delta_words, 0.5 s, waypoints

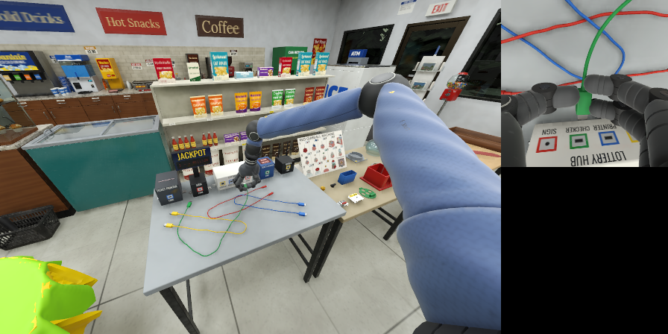R -29 615 714, -16 99 4, -93 -14 -34, 6, tips 0 -16 158, 15 9 159, -15 16 161. Base. Head -14 33. Camera 687, 0 55 83, 100 0 0

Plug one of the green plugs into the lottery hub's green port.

R left 19 down 27 away 56 tipnear 6 ccw 3 tipright 2 close 6t500524483i500479487m500478487 B500500499
